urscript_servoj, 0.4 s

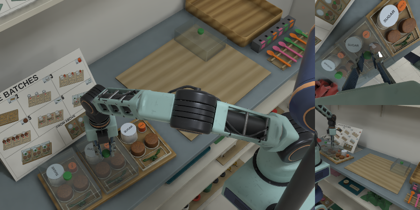R joints -67 50 -45 91 41 56 37, 468 329 104, 0 0 -100, -48 -88 0, 27. Torso joints 421. Base. Camera -168 673 1251, 46 -42 -79, -67 -74 0
servoj([-1.1668, 0.8777, -0.7840, 1.5891, 0.7139, 0.9755, 0.6538])
rq_move(205)
set_torso([0.421])
set_base([0.000, 0.000, 0.0000])

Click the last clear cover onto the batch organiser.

servoj([-1.1671, 0.8798, -0.7882, 1.5770, 0.7058, 0.9932, 0.6624])
rq_move(180)
